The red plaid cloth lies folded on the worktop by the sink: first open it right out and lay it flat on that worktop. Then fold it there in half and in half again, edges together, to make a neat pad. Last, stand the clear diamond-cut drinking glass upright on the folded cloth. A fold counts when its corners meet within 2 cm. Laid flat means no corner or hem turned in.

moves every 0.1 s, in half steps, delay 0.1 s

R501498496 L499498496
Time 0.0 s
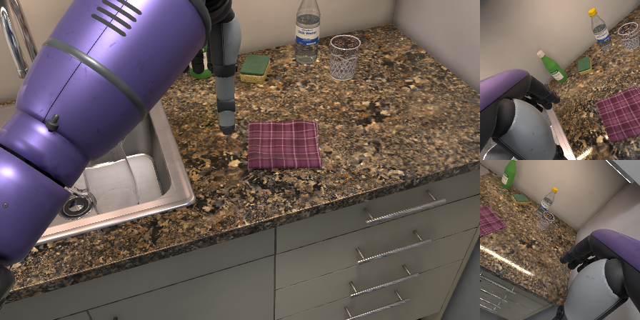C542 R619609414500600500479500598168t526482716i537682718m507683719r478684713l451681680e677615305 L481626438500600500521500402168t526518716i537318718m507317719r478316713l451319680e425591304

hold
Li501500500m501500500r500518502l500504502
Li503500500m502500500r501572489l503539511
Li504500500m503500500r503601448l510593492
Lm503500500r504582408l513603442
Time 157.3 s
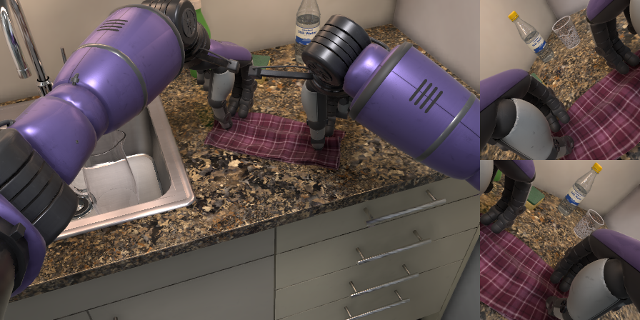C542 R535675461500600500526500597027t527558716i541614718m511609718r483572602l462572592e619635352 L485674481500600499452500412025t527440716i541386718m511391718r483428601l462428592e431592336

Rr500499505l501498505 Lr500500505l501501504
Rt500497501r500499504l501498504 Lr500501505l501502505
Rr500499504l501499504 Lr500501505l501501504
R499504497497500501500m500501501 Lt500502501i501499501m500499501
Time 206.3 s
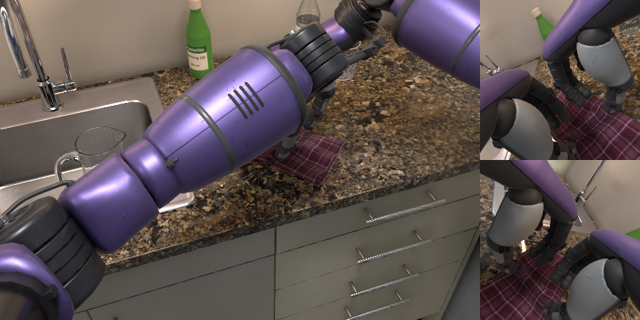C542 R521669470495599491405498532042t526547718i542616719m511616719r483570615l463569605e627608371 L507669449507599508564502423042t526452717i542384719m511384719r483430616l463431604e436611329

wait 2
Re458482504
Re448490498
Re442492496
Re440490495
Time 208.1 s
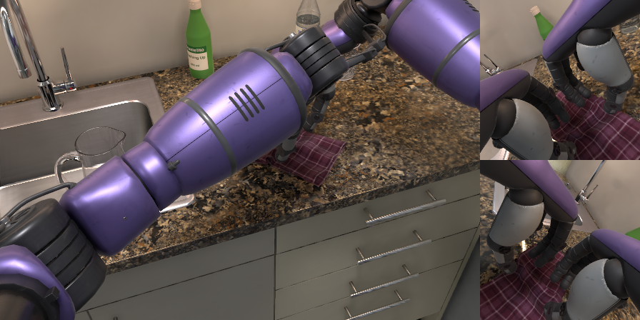C542 R521671470495599491405498532042t526547718i542616719m511616719r483570615l463569605e616615366 L507671449507599508564501423042t526452717i542384719m511384719r483430616l463431604e436612329

R501512496 L499512497
Rt500501500
hold
Lm500500501
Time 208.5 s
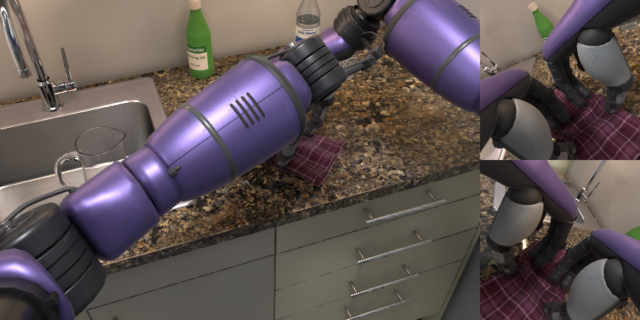C542 R521674470495599491405498532042t526547717i542616719m511616719r483570615l463569605e616616365 L507674449508599508564502423042t526452717i542384719m511384719r483430616l463431604e436613328

Rt500499500i500501500m500502501 Lt500502500i500498500m500498501
R503502491500504500500t500490500i500510500m501511501 L500504494500504500500t500512500i500490500m500488501
R508502479500512500500t500478500i500518500m501523500 L498504487500512500500t500523500i500482500m500477500
R511504470499516502500t500470500i500522500m500531500 L497504480500516500500t500533500i500477500m500468500
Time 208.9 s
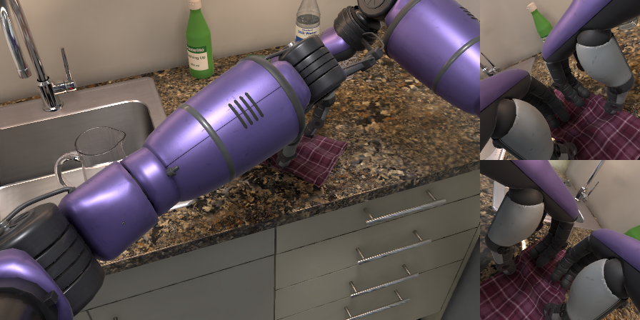C542 R521674469495599491406499534054t526542717i542623719m511622719r483570615l463569605e617617365 L507674448508599508562502422054t526458717i542377719m511378719r483430616l463431604e436613328

R512502468499518502500t500474499m500526499 L497504478500518500500t500531499i500482500m500470499
R509504469498516499500t501482499m500516499 L499504478500518500500t500522499m500479499
R508504471496516499500m500498500 L499504480501518498500t500512499m500493500
R511502470496516499500t500503501i500499500m500500501l500500499 L497504480501518498500t499500500i500502500m500498500
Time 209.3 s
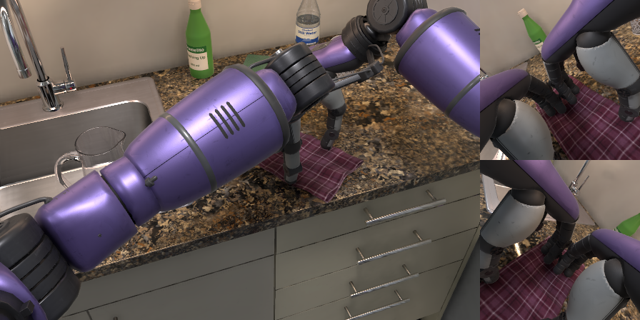C542 R523674463494600493411498546109t527512717i542641719m511653718r483570615l463569605e623628358 L506674445508599507551502414117t528492717i542356719m511343718r483430616l463431604e429614325

R511502470498516499500t500517501i500496500m500496501r500500497l500500497e512512491 L497502478500518500500t499485501i499505500m500507501r500499496l500500497
R511502470498514499500t500525500i499492500m500494500r500500495l501500495e517508495 L499502478500518500500t499476501i499508500m500510501r500500495l501500495
R511502470498514499500t501523498i499492499m499492499r500500495l501501495e518506498 L499502480500518500500t499477500i499508500m500511500r500500495
R509502469497516501500t501516498i499492499m500492499r500500495l501501496e522504497 L496504482500516500500t500483499i500508499m500510499r500500495l501499496
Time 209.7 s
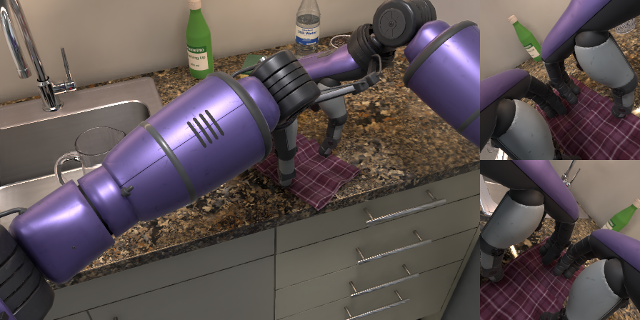C542 R525674457493600494418498557083t526531717i541635719m511646719r483570611l463569601e629635353 L506674441509599506540502408093t528476718i541363719m511351719r483430611l463431600e422615322

R507502469497516501500t501507500i500494500m500494500r500501495l501501496e528496504 L496504482500516500500t499491499i500507499m500508499r500499495l501499496
R509500469497514501500t500500501r500501495l501501496e527494508 L499502480501516498500t499497500i500506500m500506500r500499495l501499496
R509500469496514501500i501498500m500497500r500501495l501501496e519496505 L499502480501516498500t498501501m500504501r499499495l500499496
R507502469496514501500i501498500m500497500r499501495l500501496e514498503 L499502480500516500500i500503501m500503501r499499495l500499496
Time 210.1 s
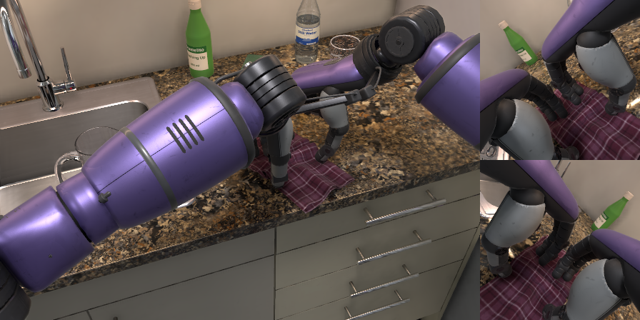C542 R527674451492600495426498567065t527542716i541627719m511639719r483571605l463571595e638638350 L506674437510599505528502404071t528463717i541372719m511361718r483429605l463430595e416614320

R507502469498514499500t500497501r499502497e512498502 L499502480500516500500m500503500r499498497l500499497
R507502469498514499500t500497501r499502500l500500501e505502498 L501504481499516497500i501502500r500498500l500499500
R507502469498514499500i500499500r500501504l501499503e498506493 L501504481499516497500i501502500m500502500r500499503l501501503
R505502468496514499500r500500505l501498505 L499504480500516500500r500500505l501502505
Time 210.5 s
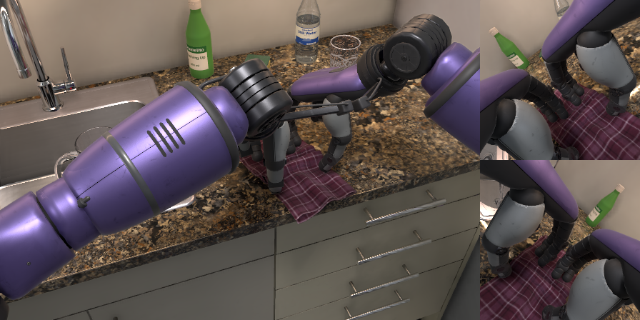C542 R528674445491599495435498576065t526540717i542626719m511636719r483572603l462571593e644641348 L506674434511599503517501401069t527464717i541374719m511363718r483428602l462428593e410614317

R505502468496514499500r500499505l501498504 L501504481500516500500r500501505l501502505
R505502468498514499500r500499505l501499504 L501504481500516500500i500501500m500501500r500501505l501501504
R507502469498514499500t500498500l501500503 L499504480501516498500r500501504l501501503
R505502474498510499500r500500503l501500503 L500504483499512497500r500500503l501500503
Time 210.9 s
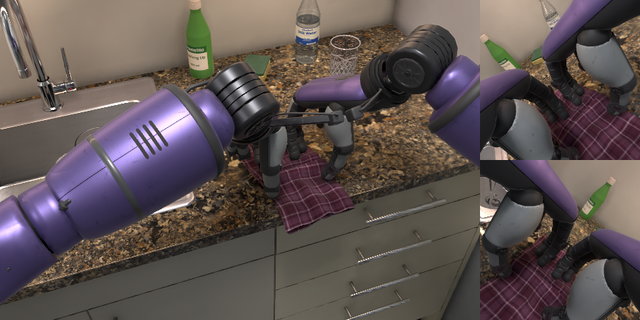C542 R529674439490599496444498583066t526539717i542625719m511636719r483571610l463569599e645645343 L505674431510599502505501400068t527464717i542376719m511364719r483429609l463431599e406613315

Rr500500502 Lr500500502
R499502496499500497500m500500501r500500502 Lr499500502
Rl500500501 L501504496500500500500m500501501l500500501
R501502498
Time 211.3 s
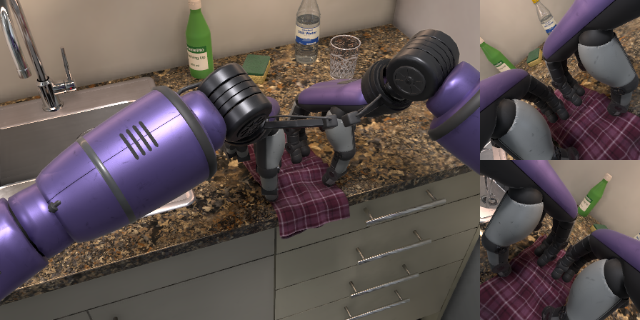C542 R530674437490599496447498585066t526538717i542625719m511636719r483571612l463569602e645647341 L505674429511599501501501400068t527465717i542376719m511365718r483429612l463431601e403613313

Rr500500501 Lr500500501
hold
Ll501501501
Rl501500501 Lr500500501
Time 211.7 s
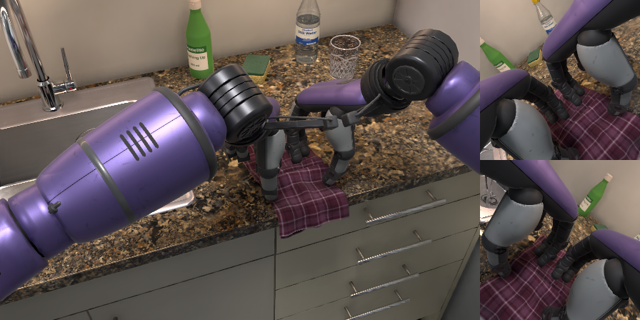C542 R530674437491599496447498585067t526538717i542625719m511636719r483571613l463569602e645647341 L505674429511599502501502400068t527465717i542376719m511365719r482429613l462431602e403613313

hold
hold
R501502498496500499500 L501504498496500499500
R501502498492500497500t500493501i500507501m500505500r499499501 L501506498492500497500t500506501i500494501m500496501
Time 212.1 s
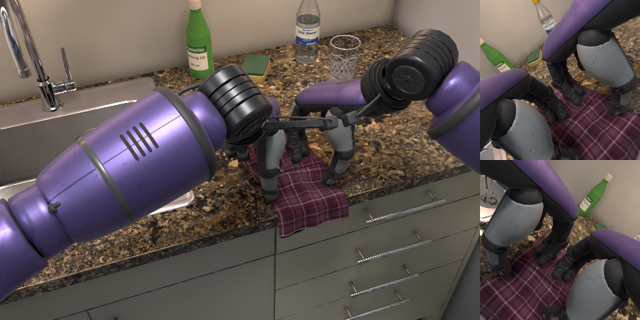C542 R530674437491599496447499585067t526538717i542625719m511636719r483571614l463569603e645647341 L505674429511599501501501400068t527465717i542376719m511365719r483429614l463432603e403613313

R500504500t500481501i500520501m500513500l500499501 Lt500518501i500480501m500487501r500500501l500500501e512492513
Rt500473500i500527500m500518500r500500502 Lt500524500i500472500m500480500r500500502
Rt500479499i500521499m500517501 Lt500520499i500477499m500479500
Rm500514501r500500501 Lm500483500
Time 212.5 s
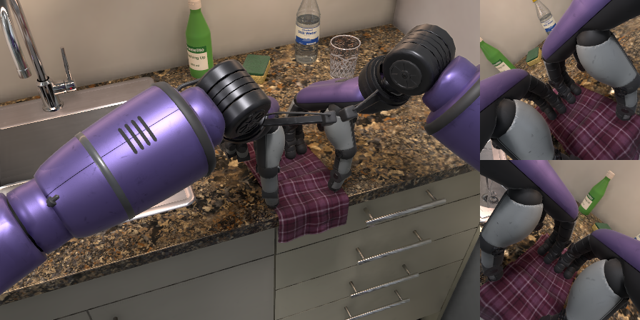C542 R530674437491599493447501585108t526515718i542649720m511649718r483570615l463568604e644646343 L506674429512599500501500400108t526486718i542351720m511352719r483430615l462432604e403612314

Rt500496500m500510501 L498506499m500489501
Ri500501500m500508501 Lt500501500m500492501
hold
Lm500497501
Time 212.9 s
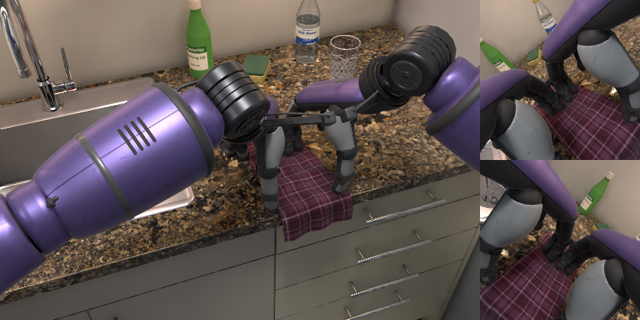C542 R530674437491599494447501585123t526507718i542655719m511658719r483570616l463568604e644646342 L505674429512599500501500400124t526492717i542345719m511340718r483429616l462432604e403612314

hold
Rm500502501 Lm500499501
Lm500500501
Rm499501501
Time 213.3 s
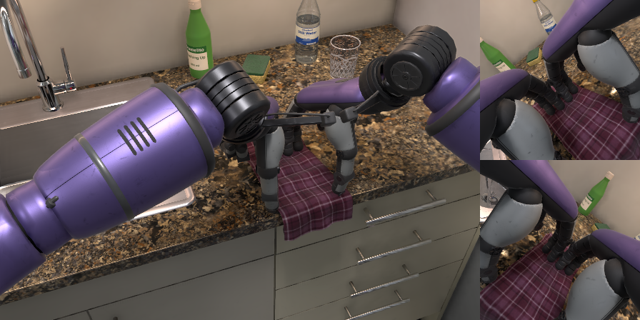C542 R530674437491599494447500585123t526507718i542656719m511659719r483570616l463568604e644646342 L505674430512599500501500400124t526492717i542345719m511340719r483429616l462432604e403612314

L501506498m500501501
hold
R502506501m500500501 Lm500501501
Lm500502501
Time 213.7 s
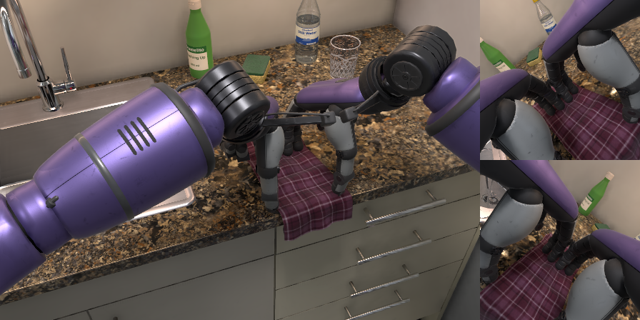C542 R530674437491599494447500585123t526507718i542656719m511658719r483570616l463568604e644646342 L505674430512599500501500400123t526492717i542345719m511341719r483429616l462432604e403612314

hold
Rt500501500i500498500 Lt500498500i500501500m500501501
R505504493494500498500t500510500i500490500m500491500 L503506492494502500500t500490500i500509500m500509500
R507504488492502497500t500512500i500487500m500488500 L505504487492502499500t500487500i500512500m500512500
R507502481491502497500t500512500i500487500m500488500 L505504481490502498500t500488500i500512500m500512500
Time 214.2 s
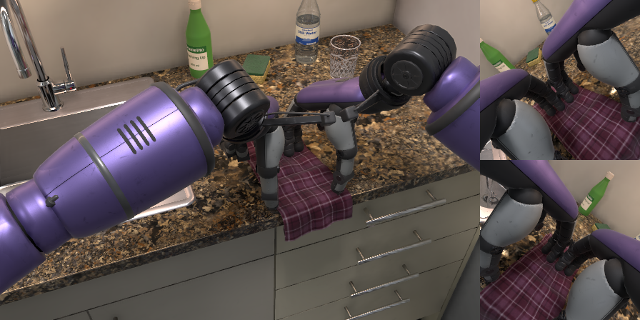C542 R530674436491599493447501585112t526513718i542649719m511653719r483570616l463568604e644646342 L505674429512599499500499400112t526486718i542351719m511346719r483429616l462432604e403612314

R508502477491502497500t500510500i500495500m500488500 L506504479490502498500t500491500i500505500m500512500
R509502476492502497500t500503500i500496500m500495500 L506504477490504498500t500497500i500505500m500510500
R512502473492504497500t500502500m500495500 L510504474t500498500m500505500
R514502469494504498500t500499500i500499500m500500501 L513504471494504498500t500501500i500501500m499499501
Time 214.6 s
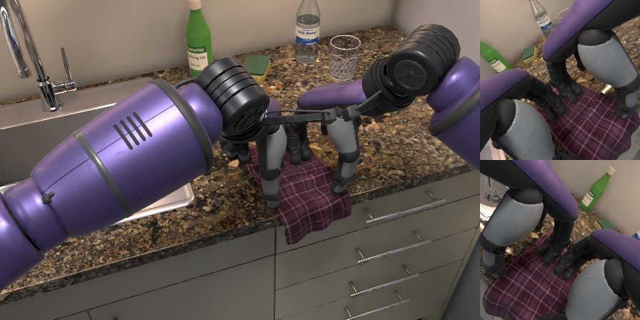C542 R531673432492599490449504586091t526523718i542639719m511642719r483570616l463568604e645646342 L507673425513599495498495400090t526476718i542360719m512360719r483429616l462432604e403611314

R514504469t501507500i500497500m500496500r500500497l501501498 L514504467t500493500i500503500m499502500r500500497l501499498
R514504469496502499500t501514499i499493500m500493499r500500495l501501495 L514506467496504499500t501486499i499507500m500506500r500500495l501499495
R512504466t500501500i500499500m500498500r500500501l500500501 L514506469496504501500t501485498i499508499m500508499r500500495l502499495
R512502466496502499500i500502500 L513504471496504501500t499505500i500498500m500500501r500500503l500501503
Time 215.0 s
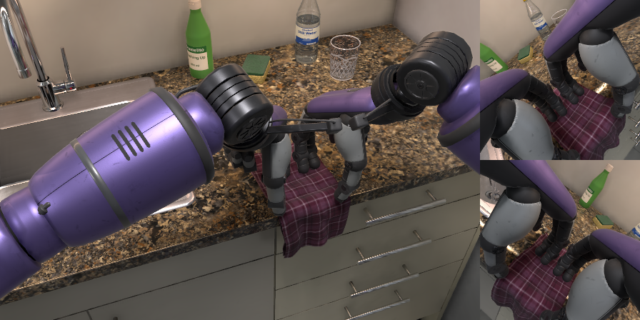C542 R534673426491599490451504587076t527533717i541634719m511636718r483570612l463569601e647649338 L509673419513599495496495400075t527466717i541366719m511364718r483429612l463431600e401613312

R512502468496502499500 L512504468t499511501r500500504l500500503
R514502469497502497500m500501501 L512504468496504501500m500495502r500500504l500500503
R514504469495502496500i500501500l501500500 L512506468l501500501e505500504
R514504467494502498500 L514506469496504499500
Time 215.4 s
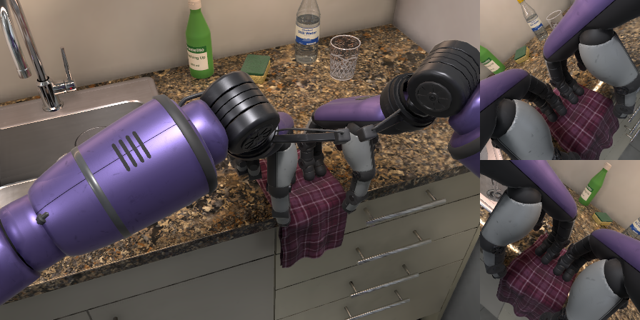C542 R536673419491599490453504588086t526526718i541637719m511639719r483570616l462568604e650652335 L511673414513599495494495400085t526474717i541362719m511362719r483430615l463431603e401614311

R514504467496502499500m499500501 L514506469496504499500
R510504474496502499500 L511506474
hold
hold
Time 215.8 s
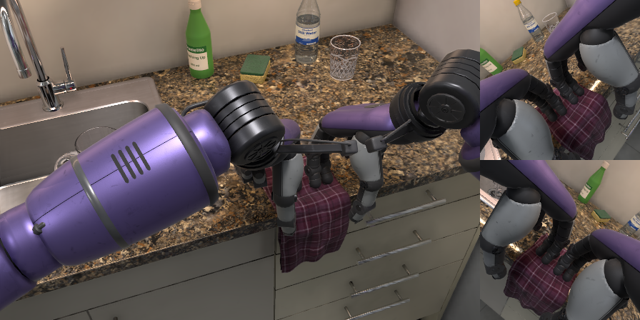C542 R538673414490599491455504589086t526526718i541638719m511639719r483570616l463568604e653654331 L513673409513599495493496400086t526474718i541362719m511361719r483430616l463432604e399614310

Rm500499501
L501506496496502501500m501500501
hold
hold
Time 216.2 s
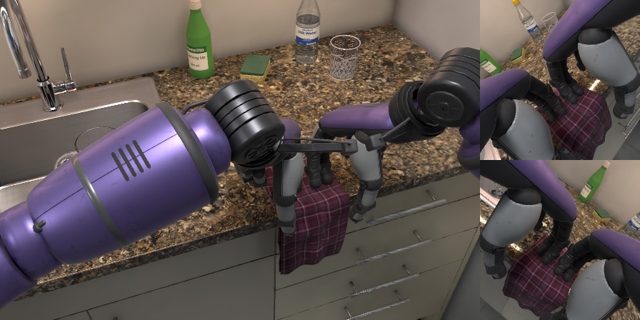C542 R538673414491599490454505589086t526526718i541638719m511638720r483570616l463568604e653654331 L513673409513599494492495400086t526474718i541362719m511362719r483430616l463432604e400614310

R495506515 L495506515
R487506536 L488506534m500499501
R485506548m501503500 L483506547
R484506550 L481506546m499496501
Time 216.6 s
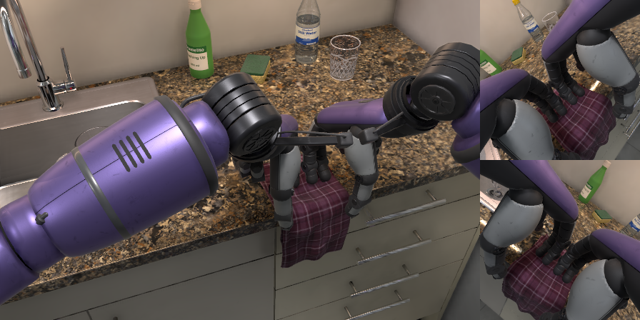C542 R537673419491599489454505589084t526526718i541638719m511634719r483570616l463568604e650652333 L512673414512599494491495401085t526474718i541362719m512365719r483430616l463432604e400613311

R485504546m500506501 L482506544
R484504545m500508502 L482506544m499494502e518490519
R484504545m500507502 L481506546m499493502e520488522
R485504548m500508502 L481506546
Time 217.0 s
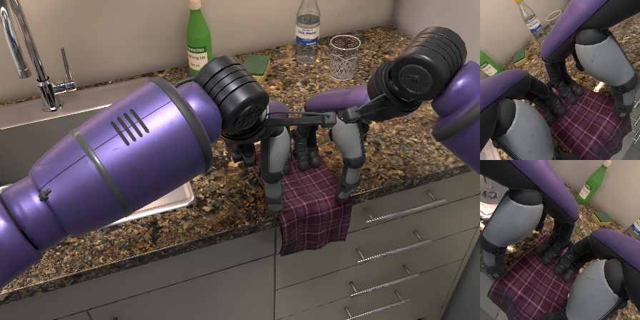C542 R533673429492599488454507588085t526526718i541638719m511635718r483570616l463568604e645648339 L508673424512599493491494401084t526474718i541362719m511365719r483430616l463432604e402611314

R485506546m500507502e472474530 L484506545m500492502
R484506545m500507502e484464539 L484508545
R484506545m500507502e492456544 L481508546m500492502
R487506548e484462539 L481508546
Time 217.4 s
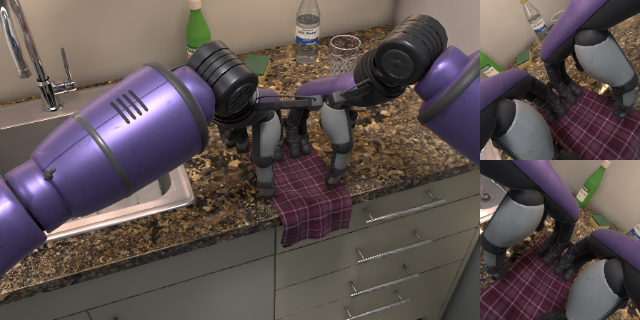C542 R529673439492599488454507588086t526526718i541638719m511637718r483570616l463568604e641643346 L505673434512599493491494401085t526474718i541362719m511363719r483430616l463432604e405608317

R487506546e472470530 L482508544
R484506545m500506502 L482508544m500494502
R484506545 L482508544
R484506545 L482508544
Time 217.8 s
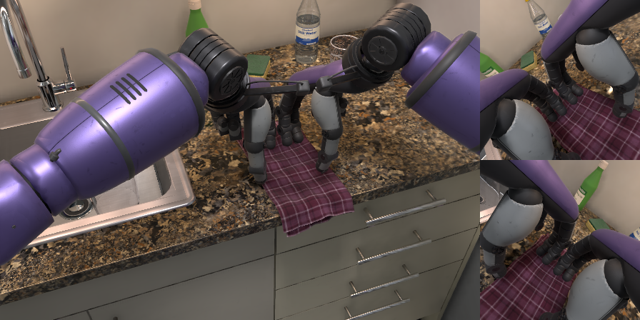C542 R526673449492599488454507588086t526526718i541638719m511639719r483570616l463568604e639636352 L501673444512599493491494401086t526474718i541362719m511361719r483430616l463432604e408606321

R486508544m499505502 L484508545m500494502
R486508544 L482508544
R484508545 L482508544
R486508544m500505502 L482508543m500495502
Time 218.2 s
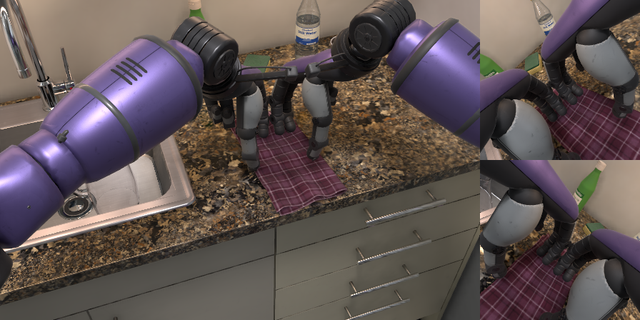C542 R523673459492599488454507588086t526526718i541638719m511639719r483570616l463568604e633631357 L498673454513599492491493401086t526474718i541362719m511361719r483430616l463432604e412603324

R490508526 L489510526
hold
hold
hold
